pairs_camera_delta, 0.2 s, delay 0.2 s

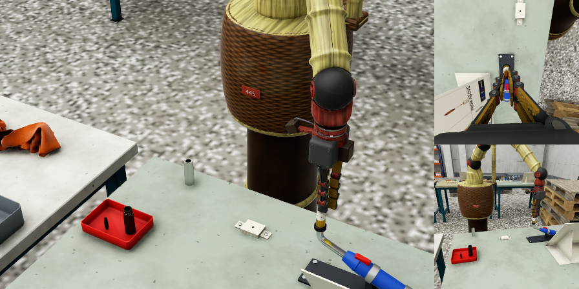R 228 121 1527, 3 82 58, 50 -51 70, 8. Base. Camera 1209, -3 -82 -58

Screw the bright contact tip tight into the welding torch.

position x=-6 y=+2 z=-2 rotation rx=+1.8 ry=+47.1 rz=+33.4 grip=-8 | base forward=+0 left=+0 turn_left=+0.0
